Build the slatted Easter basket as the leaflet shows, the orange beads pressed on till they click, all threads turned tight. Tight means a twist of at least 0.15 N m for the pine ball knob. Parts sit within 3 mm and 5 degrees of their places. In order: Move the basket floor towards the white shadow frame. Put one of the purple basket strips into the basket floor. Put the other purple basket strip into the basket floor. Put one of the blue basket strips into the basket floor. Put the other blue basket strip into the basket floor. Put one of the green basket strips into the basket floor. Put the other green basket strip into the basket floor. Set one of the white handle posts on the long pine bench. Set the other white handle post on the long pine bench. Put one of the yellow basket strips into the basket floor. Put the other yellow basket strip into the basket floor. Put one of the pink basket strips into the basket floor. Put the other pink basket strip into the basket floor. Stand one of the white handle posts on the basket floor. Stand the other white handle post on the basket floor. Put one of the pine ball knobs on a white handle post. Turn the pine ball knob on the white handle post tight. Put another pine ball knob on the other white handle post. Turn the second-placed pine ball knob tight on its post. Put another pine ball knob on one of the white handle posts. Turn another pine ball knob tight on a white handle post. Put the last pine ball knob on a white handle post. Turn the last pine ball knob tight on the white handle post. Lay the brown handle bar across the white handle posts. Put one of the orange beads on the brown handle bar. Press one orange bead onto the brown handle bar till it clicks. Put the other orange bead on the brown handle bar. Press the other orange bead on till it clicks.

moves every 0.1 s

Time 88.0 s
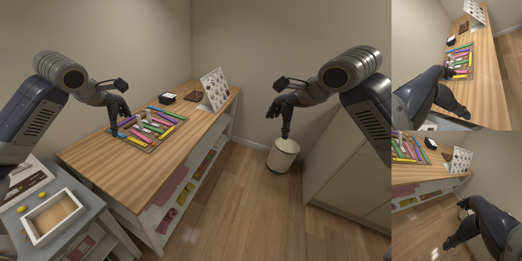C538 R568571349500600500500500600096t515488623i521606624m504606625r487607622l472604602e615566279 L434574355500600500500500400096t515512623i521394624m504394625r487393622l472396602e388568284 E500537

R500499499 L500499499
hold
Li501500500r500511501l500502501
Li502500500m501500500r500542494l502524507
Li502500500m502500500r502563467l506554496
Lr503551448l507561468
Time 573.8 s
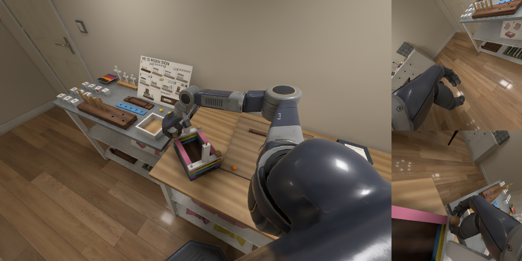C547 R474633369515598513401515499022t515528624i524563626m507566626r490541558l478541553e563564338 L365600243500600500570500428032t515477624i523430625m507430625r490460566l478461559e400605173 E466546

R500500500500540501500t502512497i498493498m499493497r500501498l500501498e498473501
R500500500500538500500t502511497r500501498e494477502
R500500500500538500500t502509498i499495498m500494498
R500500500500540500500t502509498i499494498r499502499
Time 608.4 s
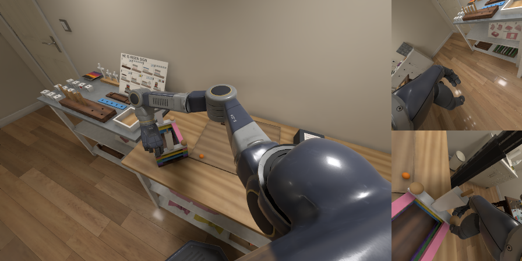C547 R456633346483598507547515413021t515528624i523564625m506565625r490543556l478542551e520566340 L365601243500600500570500428032t515477624i523430625m507430625r490460566l478461559e401606173 E466546

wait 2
Rt501508498i500495499m500496499
Rt501500500i500500501m500499500
R502500499t500499500i500502500m500502500
Rt500498500i499503500m500503500
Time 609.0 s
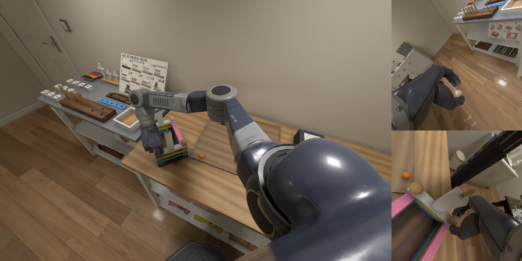C546 R456633346483598507547515413024t515526625i523565626m506566626r490543556l478542551e520566341 L365601243500600500570500428032t515477624i523430625m507430625r490460566l478461559e401606173 E466546

R502499500t500498500i500503500m500503500
Ri500503500m500502500
R501499499
Rr500498503l500499503
Rr500497504
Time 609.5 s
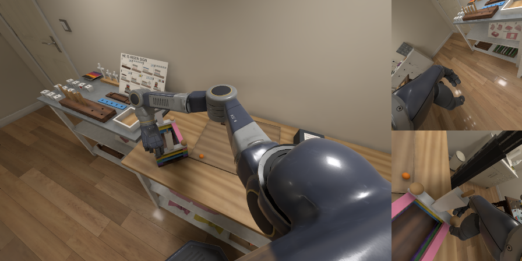C547 R457633346483598507547514413029t515525624i523569626m506569625r490543556l478542551e520566340 L365601243500600500570500428032t515477624i523430625m507430625r490460566l478461559e401606173 E466546

Rr500498506l501498506
Rt500506500i501494500m500495500r500499507l501498507
R500499499499500500500r500500506
Rt500503500i500493500m500495500
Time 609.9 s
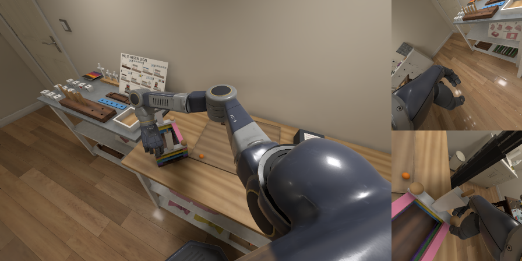C547 R456633346483598506547514413024t515527625i524565626m506566626r490540565l479539559e519566340 L365601243500600500570500428032t515477624i523430625m507430625r490460566l478461559e401606173 E466546

R500499499500501500500t500502499i500498499m500499499
R500500499500501500500t500507498i499496498m500497498r500500499l500501499
Rt501512497i499495498m500495498r500500497l500500498
R501499499500512500500t501514497i499493498m500494498l501500497
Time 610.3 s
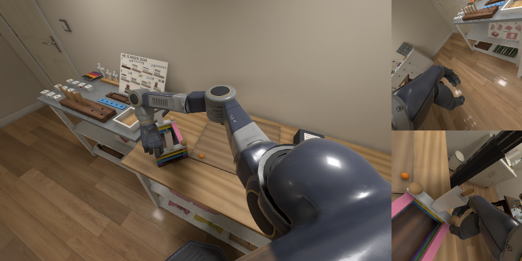C547 R456633345483598506546514412023t515527624i524564625m507566625r490540565l479539559e519566340 L365601243500600500570500428032t515477624i523430625m507430625r490460566l478461559e401606173 E466546

R501499498500533501500r500500497l501500497e523502505
R501499498500547501500t501512497r500500497
R501499498500551501500r500500497l501500497e538505504
R501499498500552501500r500500497e539501502
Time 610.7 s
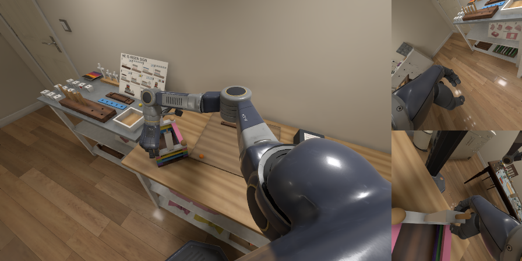C547 R456633345490598516486514402022t515528624i524564625m507566625r490540561l479539555e533568342 L365601243500600500570500428032t515477624i523430625m507430625r490460566l478461559e401606173 E466546

R500499499500553501500
R500499499500552501500r500501497l500500498e534493498
R500499500500551501500e527483498
R500500500500547501500e514470499
